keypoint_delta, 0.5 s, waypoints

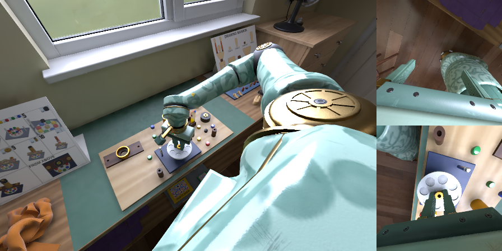R -37 516 332, 0 100 0, -91 0 43, 18. L -308 653 -216, 0 100 0, 61 0 79, 110. Base. Head -52 49. Camera 1326, 0 76 65, 100 0 0

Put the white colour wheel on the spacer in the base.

R500518500493500503506500497 L500500500 B500501500
